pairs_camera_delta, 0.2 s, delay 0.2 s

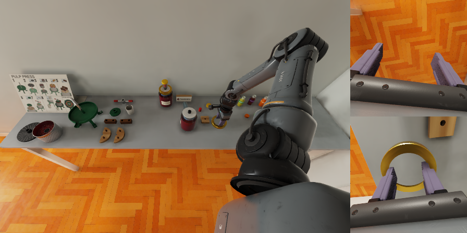R 300 29 909, 0 58 81, -7 -81 58, 49. L -503 621 445, -7 48 88, 30 -83 48, 94. Base. Head -68 54. Camera 875, 0 -59 -81

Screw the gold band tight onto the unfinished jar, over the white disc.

R: position x=-64 y=-49 z=-46 rotation rx=-0.3 ry=-8.6 rz=-11.9 grip=+5 | L: position x=+0 y=+0 z=+0 | base forward=+0 left=+0 turn_left=+0.0
